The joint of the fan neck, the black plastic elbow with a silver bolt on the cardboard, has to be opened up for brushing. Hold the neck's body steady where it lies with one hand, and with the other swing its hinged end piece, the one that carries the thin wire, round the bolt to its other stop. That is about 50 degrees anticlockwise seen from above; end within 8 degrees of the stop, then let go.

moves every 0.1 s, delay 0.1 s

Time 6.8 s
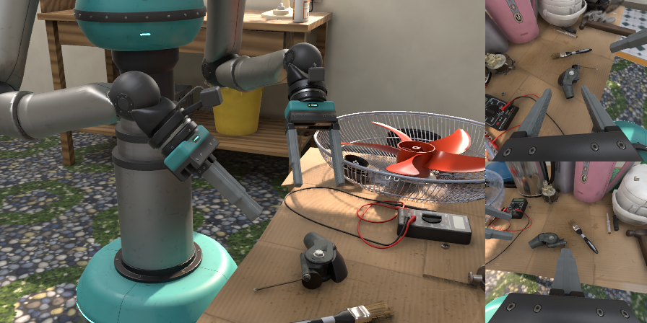C521 R505583414570569483470508405000e398551446 L529584441508573432402495483060e486553537

R513524504497505507500e519503501 L496523492508495499500e484502479
R508514501498503504500e505492479 L499513496504497499500e498501493
R508505500e499481457 L500508498502498499500e502501499
R507504501500500501500e501468441 L501508499502498500500
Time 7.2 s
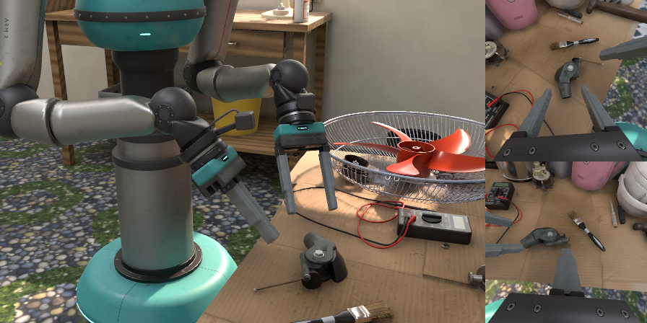C521 R510593415562575476463501407000e407552445 L527593438514578440403499476060e477554527

R500507498500501502500e502466448 L501505499502498500500
R495507496e500480473
L500501500
hold
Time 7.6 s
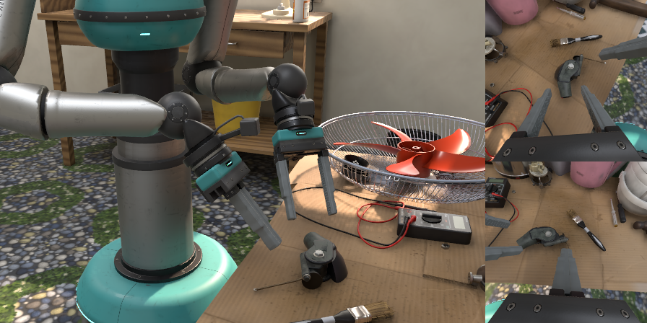C521 R510595414560576475462500407000e407541426 L527595437515580442403500474060e476554526

hold
R501506500500497500500 L501506500
R503513499500493500500 L502514499
R507517500500490500500 L504519496
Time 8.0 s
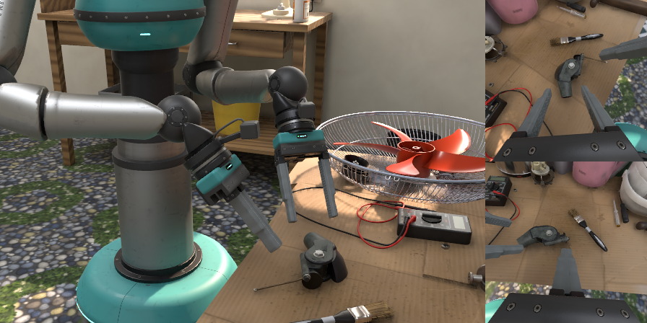C521 R511597414561576477465500406000e407541426 L527597437515580442403500474060e477554526

R510519500500489500500 L504521493
R511517500500490500500 L504519492
R510513500500491500500 L503515492
R508510501500493500500 L502511493
